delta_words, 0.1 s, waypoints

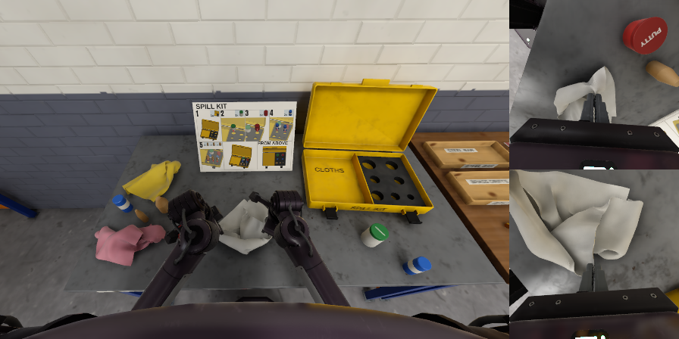R 54 663 269, -14 99 9, 42 -3 91, 2. L -120 620 246, 18 97 14, -54 -1 84, 2. Base. Head 0 52. Camera 716, 0 78 62, 100 0 0

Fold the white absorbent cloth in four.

R right 9 up 36 away 18 tipaway 2 cw 7 tipleft 2 open 2 L left 6 up 11 away 31 tipaway 1 ccw 2 open 1 B500500500 E501499
